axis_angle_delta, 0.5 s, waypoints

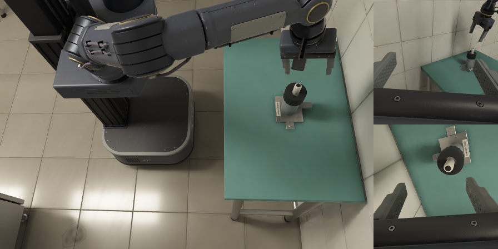R 609 -270 1048, 24 -3 -97, -95 20 -24, 84. L 315 237 1180, 81 -58 -7, -58 -81 -3, 110. Base. Camera 399 -706 1721, -11 39 -91, 99 3 -11

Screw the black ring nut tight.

done
